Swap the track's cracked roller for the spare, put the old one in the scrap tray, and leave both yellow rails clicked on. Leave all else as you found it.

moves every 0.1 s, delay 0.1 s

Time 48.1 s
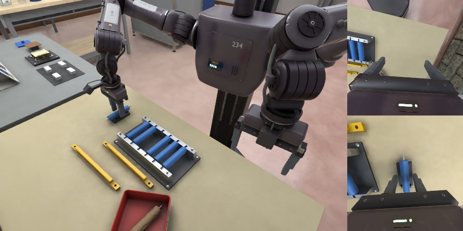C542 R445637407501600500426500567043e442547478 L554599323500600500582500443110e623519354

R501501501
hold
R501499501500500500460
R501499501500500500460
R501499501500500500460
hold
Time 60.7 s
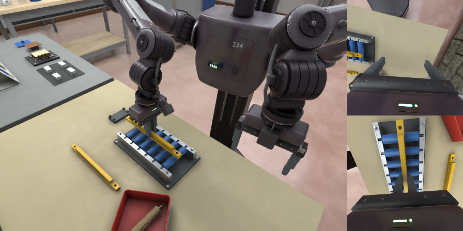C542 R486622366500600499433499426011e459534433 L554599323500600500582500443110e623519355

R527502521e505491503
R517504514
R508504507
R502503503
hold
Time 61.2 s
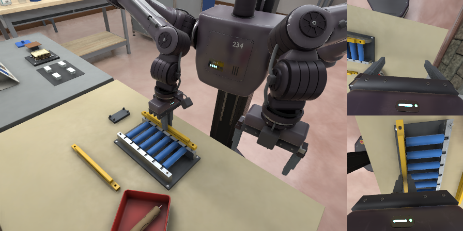C542 R497624374500600500433500426011e459531435 L554599323500600500582500443110e623519354

hold
R500499501
hold
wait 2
R500500501
R500502501
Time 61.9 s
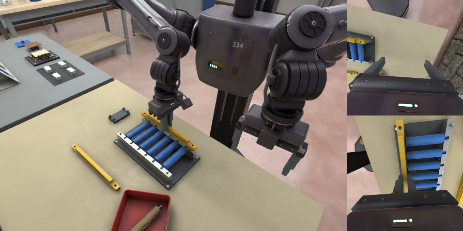C542 R497624374500600500433500426011e459531435 L554599323500600500582500443110e623519354

R500504501
R500505501
R500505501
R500505502
R500505502
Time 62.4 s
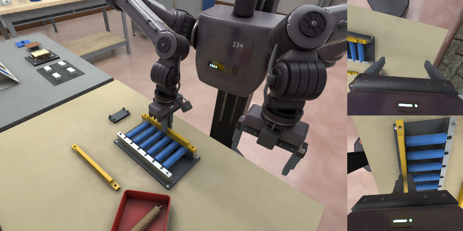C542 R497627374500600500433500426011e459533434 L554599323500600500582500443110e623519354

hold
R500500501
R500499501
hold
hold
R500499501500500500521
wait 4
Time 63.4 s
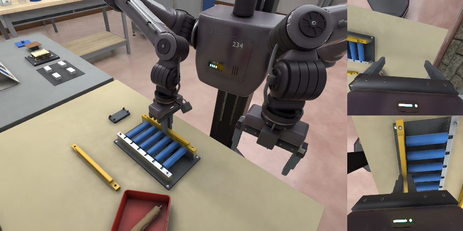C542 R497628374500600500433500426011e459533434 L554599323500600500582500443110e623519354

hold
R500498501
R497490500
R492483497
R479484491
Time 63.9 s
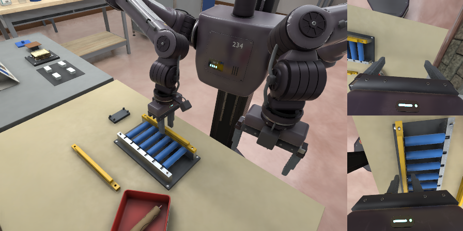C542 R496626374500600500433500426032e459532435 L554599323500600500582500443110e623519354

R466489485500499500500
R457495481
R452499479500499500500
R451500479
R452499478500499501500e507502486
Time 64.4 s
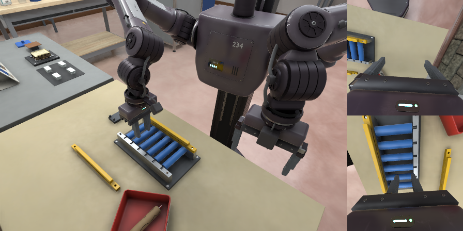C542 R474621363501600500434501425032e459532435 L554599323500600500582500443110e623519354

R452499478e510503482
R452499478499499501500
R452500478
R454501479500499501500
R463506483
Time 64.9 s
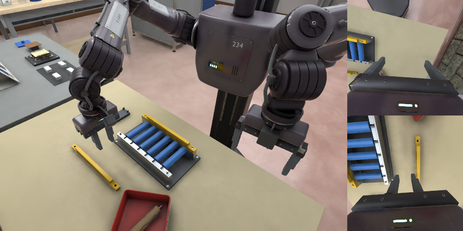C542 R448621350501600500435500424032e463535426 L554599323500600500582500443110e623519354

R474512488e507525477
R486518495499499500500e500524486
R495521499
R499514501
R501505502
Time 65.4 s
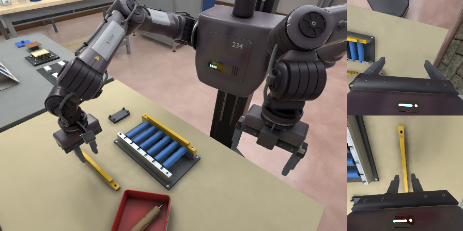C542 R437629345501600500436501423032e466545416 L554599323500600500582500443110e623519355

hold
hold
hold
hold
R501512502
R501523502e496519494
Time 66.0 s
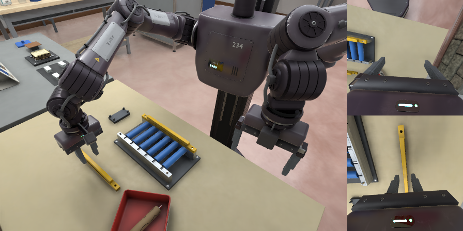C542 R438630345500600500436500423032e465545417 L554599323500600500582500443110e623519355

R501522502500501500500e496520494
R500513501
R501506501
R501501502
hold
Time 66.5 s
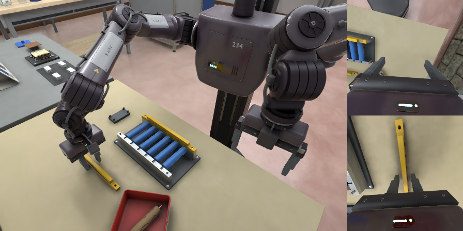C542 R438639345500600500436500423032e463551416 L554599323500600500582500443110e623519354

R500499502500500500468
hold
hold
hold
hold
hold
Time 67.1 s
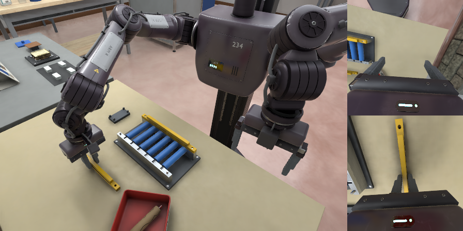C542 R438639345500600500436500423012e463551416 L554599323500600500582500443110e623519354

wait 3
R501499502
hold
R501499502
hold
hold
R501488502
R501476502
R502468502
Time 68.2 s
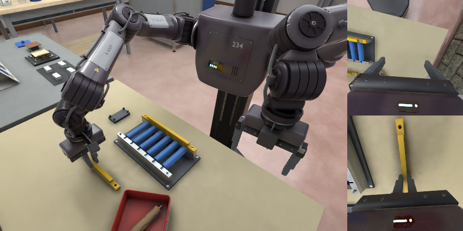C542 R438637346500600500436500423011e463550416 L554599323500600500582500443110e623519355

R504466503
R512473504
R521484506
R532493508500501500500
R542497509
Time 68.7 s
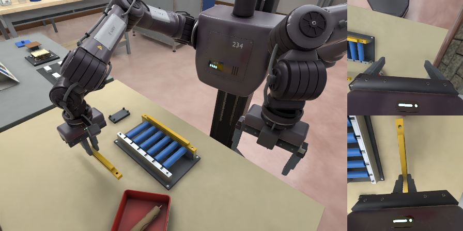C542 R443623346500600500436500423011e465542419 L554599323500600500582500443110e623519355

R547499509500501500500
R547499509500502500500
R546499509e504491503
R542500509500501499500e506491500
R532502507
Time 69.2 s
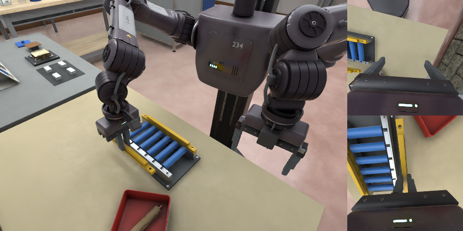C542 R467622351499600500434499425011e463537425 L554599323500600500582500443110e623519354

R520504505
R509504503
R503503501
R500501501
hold
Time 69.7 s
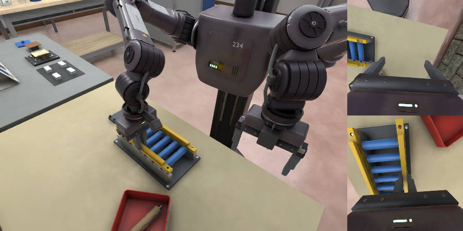C542 R477624352500600500433500425011e463536424 L554599323500600500582500443110e623519354

hold
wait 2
R500499502500501500500
R500500502
R500503501
R500505501
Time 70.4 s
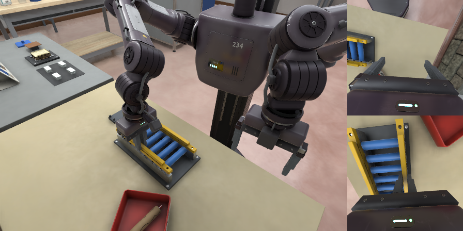C542 R477625353500600500433500426011e463536425 L554599323500600500582500443110e623519354

R500505501
R500505502
R500505502
R500504502
R500501501
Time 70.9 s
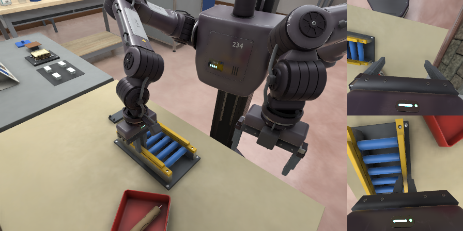C542 R477628352500600500433500426011e463538424 L554599323500600500582500443110e623519354

R500499502
R500498502
hold
hold
R500498502500500500521
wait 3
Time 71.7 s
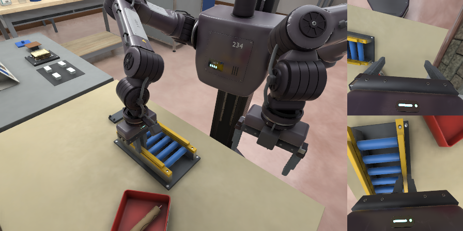C542 R477628352500600500433500426011e463538424 L554599323500600500582500443110e623519354

hold
hold
R500496501
R501486501
R501474501
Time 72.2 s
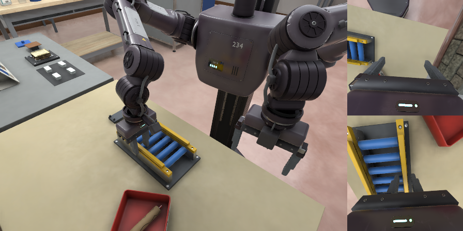C542 R477626352500600500433500426032e463538424 L554599323500600500582500443110e623519354

R500464502e514478504
R500457502e519473505
R500456501e521474504
R500462501e521478503
R500471502e516485501
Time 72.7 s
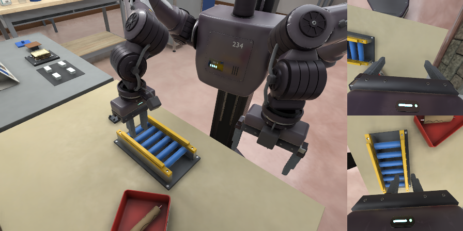C542 R477607352500600500433500426032e470526428 L554599323500600500582500443110e623519354

R500482502e510493499
R500492501
hold
hold
hold
hold
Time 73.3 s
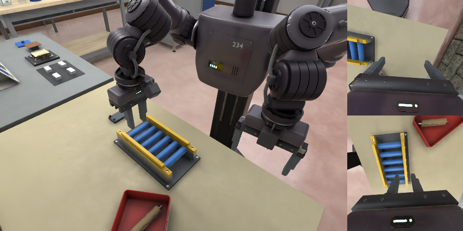C542 R477599352500600500433500426032e474521429 L554599323500600500582500443110e623519354

hold
R499500502
hold
hold
hold
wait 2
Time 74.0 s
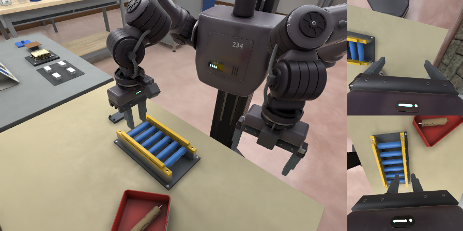C542 R477599352500600500433500426032e474521429 L554599323500600500582500443110e623519354

hold
hold
hold
hold
hold
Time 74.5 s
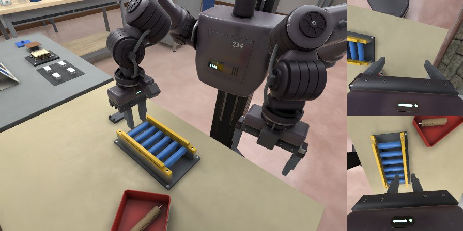C542 R477599352500600500433500426032e474521429 L554599323500600500582500443110e623519354

done
